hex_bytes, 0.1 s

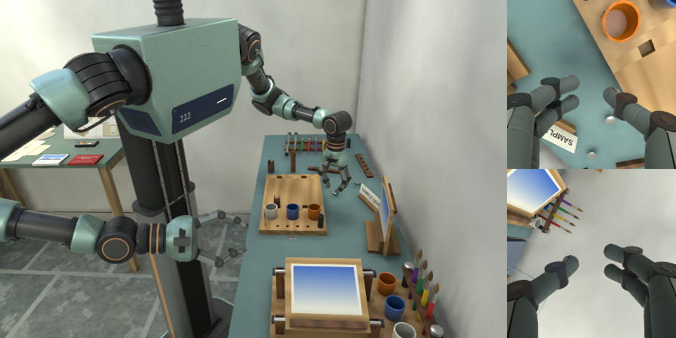R -58 458 547, 96 19 18, 8 -85 51, 26, tips 0 -22 146, 12 21 147, -12 21 147. L 242 641 1016, 0 100 0, -77 0 64, 24, tips 0 21 145, 12 -20 146, -12 -20 147. Base. Camera 767, -3 48 88, 100 6 0

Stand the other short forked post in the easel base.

800800800800800800CB6800800800800800800800800800800800800800800800CF58008008008008008008008008006D487E83B
